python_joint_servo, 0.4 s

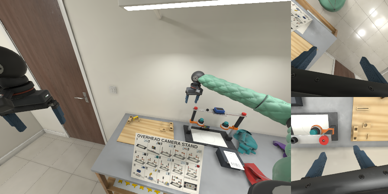R joints 57 76 -50 105 85 -99 42, 685 -587 363, 0 0 -100, 30 96 0, 68. L joints 107 64 -82 136 -68 100 -106, 500 252 538, 0 0 -100, 0 100 0, 110. Torso joints 863. Base. Camera 148 -29 798, 83 -25 -50, -29 -96 0
right.servo_j([1.000, 1.332, -0.877, 1.825, 1.478, -1.731, 0.740])
right.gripper.move(0.068)
left.servo_j([1.867, 1.125, -1.433, 2.377, -1.190, 1.752, -1.846])
left.gripper.move(0.110)
torso.move(0.863)
base.move(0.000, 0.000, 0.000)

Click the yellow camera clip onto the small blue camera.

right.servo_j([1.023, 1.148, -0.905, 1.777, 1.388, -1.764, 0.717])
left.servo_j([1.868, 1.125, -1.433, 2.378, -1.189, 1.752, -1.844])
